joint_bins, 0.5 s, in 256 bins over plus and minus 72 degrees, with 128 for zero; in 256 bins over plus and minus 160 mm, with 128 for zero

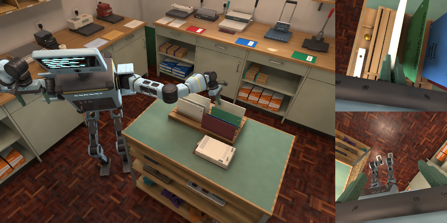R joints 164 40 -85 98 -49 115 -111, 382 -202 434, 0 0 -100, 0 -100 0, 110. L joints 126 44 85 74 -66 -82 -72, 236 866 160, 33 37 -87, 75 -67 0, 4. Torso joints 371. Base. Camera 1313 334 1166, -72 11 -69, 15 99 0

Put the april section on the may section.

128 128 128 128 128 128 128 255 144 130 105 119 121 116 138 0 129 128 128 128
